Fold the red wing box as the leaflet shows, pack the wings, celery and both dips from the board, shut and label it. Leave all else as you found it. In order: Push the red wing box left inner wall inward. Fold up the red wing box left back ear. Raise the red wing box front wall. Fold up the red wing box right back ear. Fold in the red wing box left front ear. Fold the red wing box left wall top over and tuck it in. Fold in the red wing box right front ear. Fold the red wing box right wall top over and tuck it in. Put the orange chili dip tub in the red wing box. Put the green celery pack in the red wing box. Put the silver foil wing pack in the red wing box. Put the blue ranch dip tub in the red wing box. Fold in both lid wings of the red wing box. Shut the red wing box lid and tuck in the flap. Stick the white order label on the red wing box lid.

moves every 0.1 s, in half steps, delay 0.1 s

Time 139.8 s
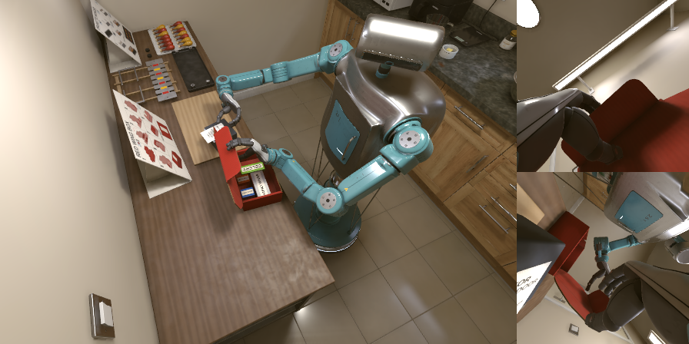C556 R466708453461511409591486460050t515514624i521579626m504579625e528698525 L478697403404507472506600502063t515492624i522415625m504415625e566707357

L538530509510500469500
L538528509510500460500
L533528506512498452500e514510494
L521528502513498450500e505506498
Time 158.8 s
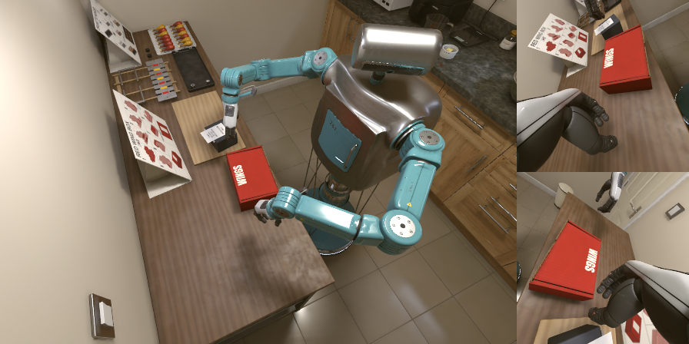C556 R474709441496598517483516403029t515524624i521569625m504569625e505688516 L513717344521597486581475447030t515476625i521431625m504431625e588661312

hold
hold
hold
hold
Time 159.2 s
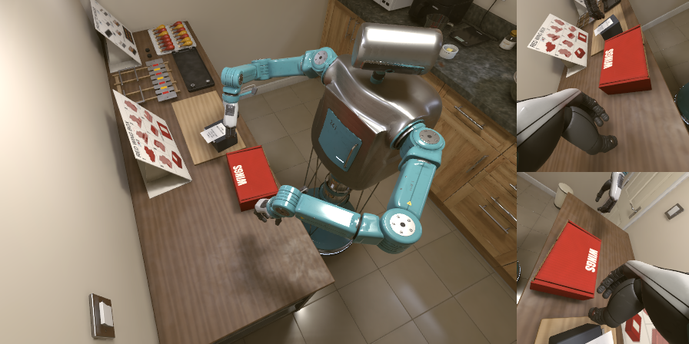C556 R475709442496599517483516403029t515524624i521569625m504569625e505688516 L513717344521597486581475447030t515476625i521431625m504431625e588661312

hold
R467498507509524491500 L485500533500508500500
R431498515517548484500 L469500567500516500500
R414500520519558481500 L459502580500518500500
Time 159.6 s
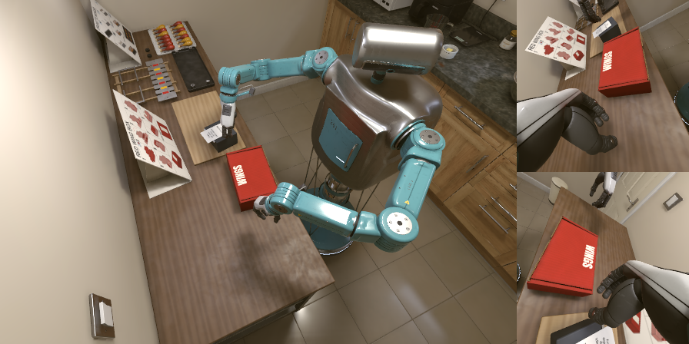C556 R470709443502598521472521406029t515524624i521569625m504569625e504687515 L511716349521597485579475444030t515476625i521431625m504431625e586661313

R410500520519560481500 L461502581500518500500
R401496520521558482500 L464500580500520500500
R393498518520554484500 L467500575500518500500e449496550
R403506516516542488500 L477500547500510500500
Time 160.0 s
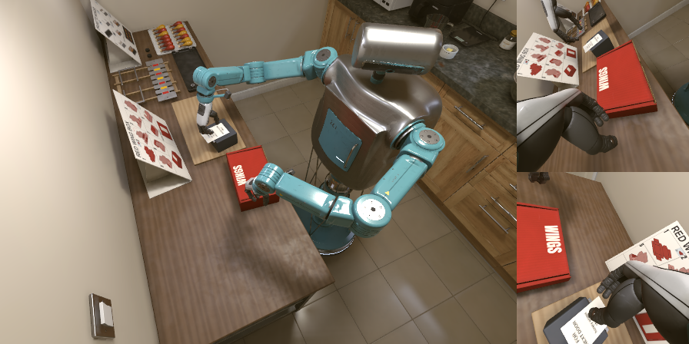C556 R451708447527592529441539430029t515524624i521569625m504569625e498682501 L503717366519597482570474433030t515476625i521431625m504431625e573662323

R418512513511532492500
R434520510510526494500
R459540505508516498500
R480554503504506500500
